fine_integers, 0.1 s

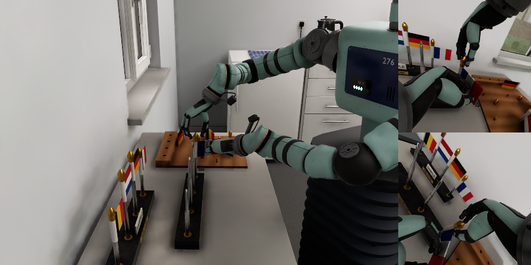R 451 -320 167, -1 0 -100, 98 -21 -1, 25, tips 13 21 104, 20 58 105, 5 59 105. L 391 -301 116, -20 -83 -53, -97 23 0, 13, tips 13 -26 105, 18 -52 105, 4 -52 105. Base. Camera 841 601 589, -37 -85 -38, -92 40 -1
45120,-31987,16658,-24436,-19657,219,2473,1270,2088,10417,2000,5789,10471,532,5854,10468,39058,-30053,11599,13850,-17471,7650,1284,1290,-2639,10454,1773,-5174,10485,352,-5192,10517,0,0,0

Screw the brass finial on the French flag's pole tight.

45177,-32017,16679,-18871,-25101,94,2544,1283,2048,10420,2048,5799,10573,530,5887,10446,39076,-30061,11578,13855,-17468,7646,1305,1281,-2695,10464,1770,-5208,10463,353,-5209,10525,-4,1,2
